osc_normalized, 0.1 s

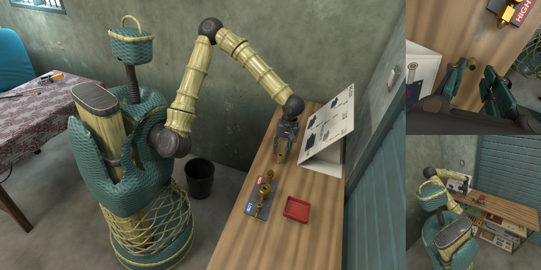R 402 -577 87, 1 1 -100, -45 89 0, 38. Base. Camera -457 -903 856, 56 53 -63, 69 -72 0

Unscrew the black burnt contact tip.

[0.000, 0.000, 0.000, 0.000, 0.000, 0.000, 0.33, 0.000, 0.000, 0.000]
